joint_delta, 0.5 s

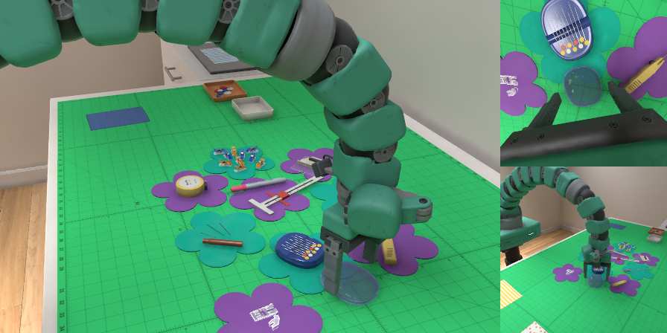R joints 4 21 -3 14 3 21 64, 699 -5 30, 0 0 -100, 90 43 0, 88. Torso joints 364. Camera 378 -472 514, 29 82 -49, 94 -33 0

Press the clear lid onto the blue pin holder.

R500504500502500494499500
